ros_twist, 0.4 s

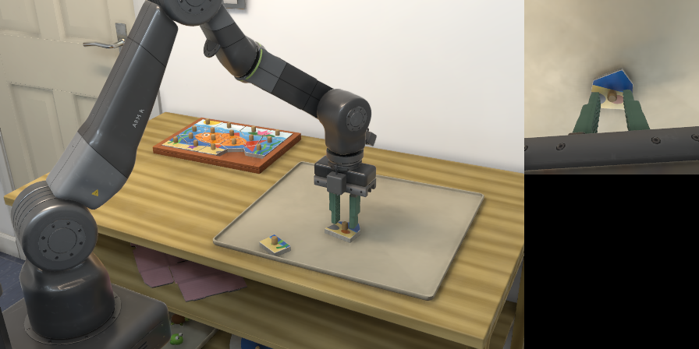R 493 -320 37, 0 0 -100, -4 -100 0, 28. Base. Camera -525 -791 683, 76 49 -44, 52 -85 -5

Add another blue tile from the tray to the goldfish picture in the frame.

twist: {linear: {x: 0.000, y: 0.001, z: -0.017}, angular: {x: 0.00, y: 0.00, z: 0.00}}
gripper: {position: 0.028}
cmd_vel: {linear: {x: 0.000, y: 0.000}, angular: {z: 0.000}}
